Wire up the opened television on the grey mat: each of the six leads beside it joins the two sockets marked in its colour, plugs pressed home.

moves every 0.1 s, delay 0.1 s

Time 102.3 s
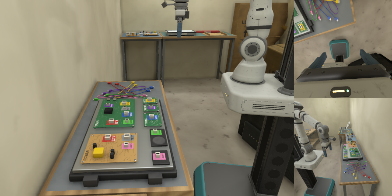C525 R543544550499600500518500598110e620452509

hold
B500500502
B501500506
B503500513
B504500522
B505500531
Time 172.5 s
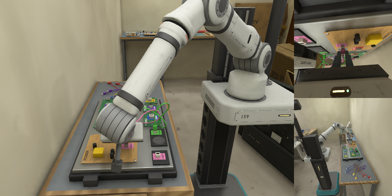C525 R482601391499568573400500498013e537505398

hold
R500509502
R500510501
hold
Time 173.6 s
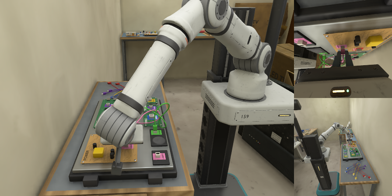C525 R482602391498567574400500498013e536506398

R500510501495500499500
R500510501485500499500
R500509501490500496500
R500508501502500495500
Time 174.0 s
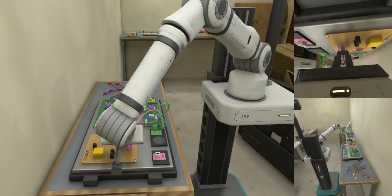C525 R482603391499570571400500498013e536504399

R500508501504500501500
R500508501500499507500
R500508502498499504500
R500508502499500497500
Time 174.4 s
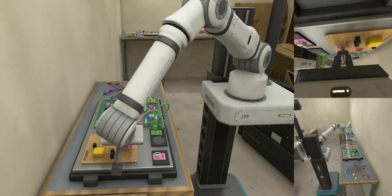C525 R482603391497568573400498497013e537505398

hold
hold
R500505501
R500502501
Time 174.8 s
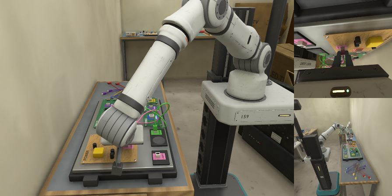C525 R482603391498568573400500497013e536506398

R500500501
R500497501
hold
hold
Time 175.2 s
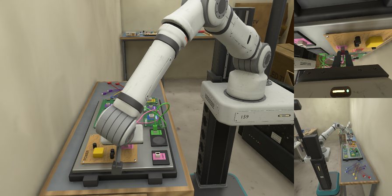C525 R482603391499569573400501497013e537505398

R500498501
R500499501501500500510
R500499501501500500506
hold
hold
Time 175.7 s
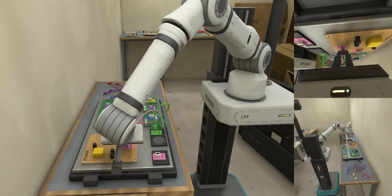C525 R482603391499569572400501497015e536505399

hold
R500498499
R500496500500500500481
hold
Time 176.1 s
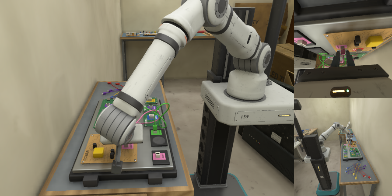C525 R482602391499569573400501497019e537505398

hold
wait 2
R500501500
R500504500
R500506500
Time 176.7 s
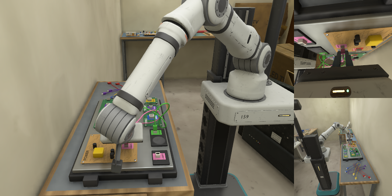C525 R482602391499569573400501498013e537504399

R500508501
hold
hold
R500504501
R500501501
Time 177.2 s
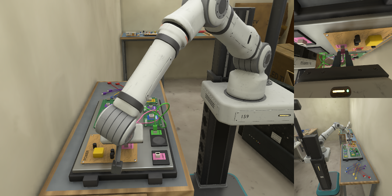C525 R482602391498568573400500498013e536505398

R500500501
hold
hold
R500503500
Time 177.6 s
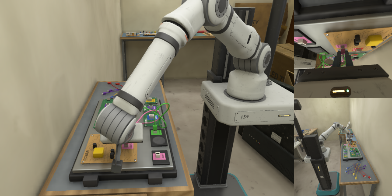C525 R482602391499569573400501497013e537504399

R500506500
R500510500
R500512500
R500513501
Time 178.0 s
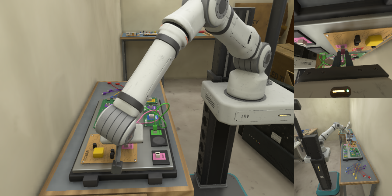C525 R482602391498568574400500498013e536505398

hold
hold
R500506500499500499500
R500501500
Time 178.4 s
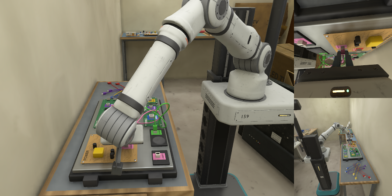C525 R482602391498567574400500498013e536506398

R500500500
R500499500500500500500
hold
hold
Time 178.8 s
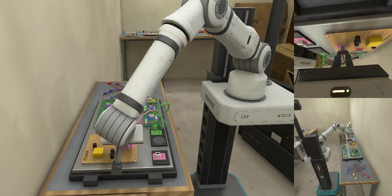C525 R482602391499567574400501498013e536505398

hold
hold
R501498500
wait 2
R500498500500500500515
hold
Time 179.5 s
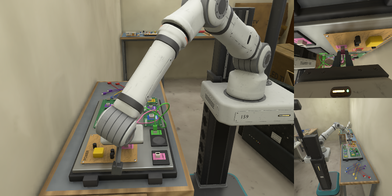C525 R482602391498568574400500497013e537505398

hold
hold
hold
hold
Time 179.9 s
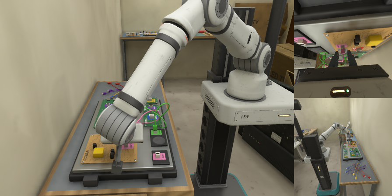C525 R482602391498568574400500497028e537505398

R501498498500500500506
R501494494
R500486490
R500477489
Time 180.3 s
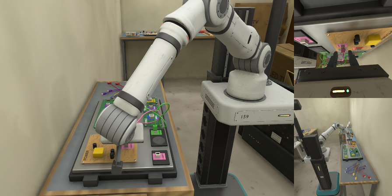C525 R483600390498568574400500497034e537505398

R499465491
R499452496
R497444505499503500500
R494441514497508500500
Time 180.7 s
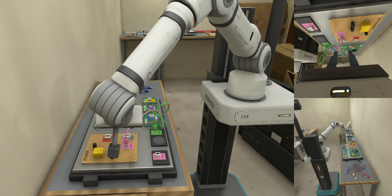C525 R482583387498568573400500498034e540499399

R492448523494517500500
R491461529490527501500
R490473530488533503500
R491481529488536505500
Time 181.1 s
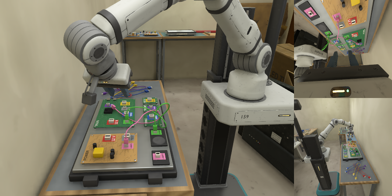C525 R479562397518576562404500528034e540489411

R492487527488537507500
R492491526489537509500
R493493525490537511500
R494495524492538512500
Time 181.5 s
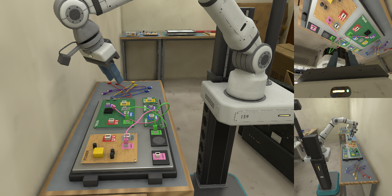C525 R475557409535588531434500575034e536483426

R494496524494537513500
R493498524495537513500
R493498524497537514500
R493499525500537514500
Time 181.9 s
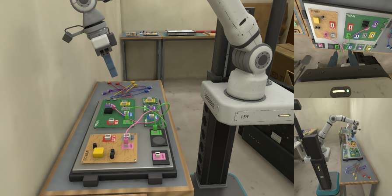C525 R472556419527596504485500599034e541474440

R493501525502536514500
R492503525503536514500
R492505527505536514500
R492508530507535512500
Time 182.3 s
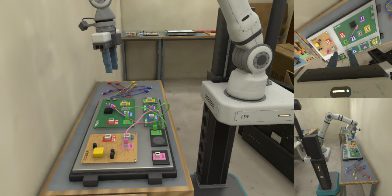C525 R469557431506600497539500592034e550467448

R491516532508533510500
R490526534508529508500
R491537532506520506500
R493546525503510503500
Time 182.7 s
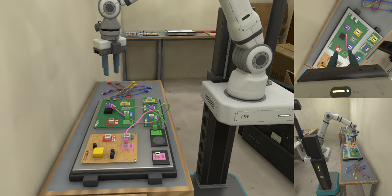C525 R465565445493599509576500565034e552465451

R496547516
R498539508
R500528502
R500518500
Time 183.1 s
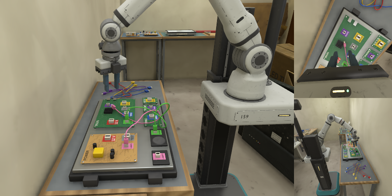C525 R463584451492599511580500561034e543471452

R500511500
R500505500
hold
hold
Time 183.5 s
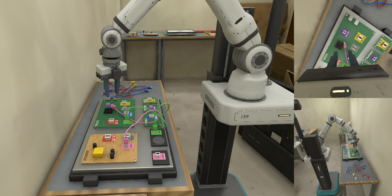C525 R463588451492599511580500561034e540473452

R500500500
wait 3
R500500501502501502489
R500501501505501504500
R500503502509502506500
R500505503513504509500
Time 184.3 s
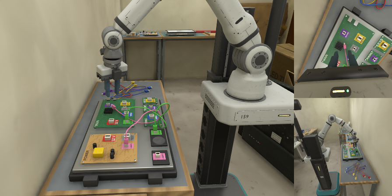C525 R463588451489598514580500560026e541472451

R500507505518505513500
R501509505522506515500
R500511505522506516500
R499513505521505516500
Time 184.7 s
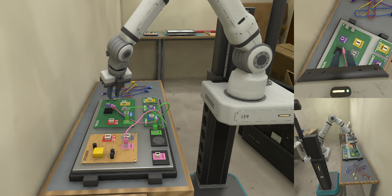C525 R463592453475588539584500554023e541473445

R499514505517504513500
R499514503512503509500
R499510501506502505500
R500506501502501502500
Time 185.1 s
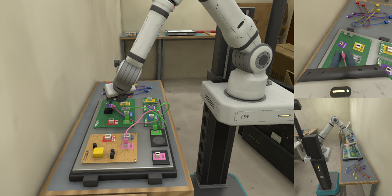C525 R463598455463570561587503549023e535481436

hold
R500501500
hold
hold
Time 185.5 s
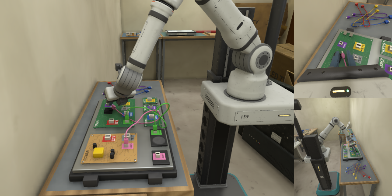C525 R463599455463568563588504548023e533482435

hold
hold
hold
R500501500
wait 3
R500502501
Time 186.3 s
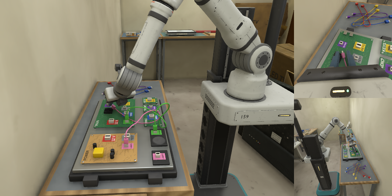C525 R463600455463568563588504548023e533482435

R500504501
R499507501
R499509501
R500507501
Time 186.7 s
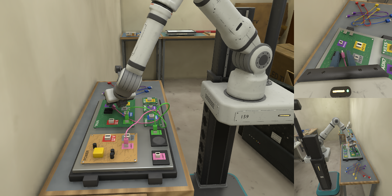C525 R463602455463568563588504548023e532484435

R500504501
hold
hold
R500500500500499500477
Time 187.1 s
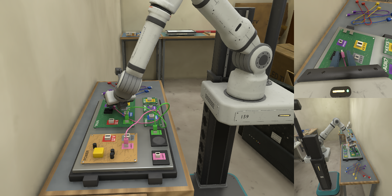C525 R463604456463568563588504548023e531485435

hold
R500500500500500500500
hold
hold
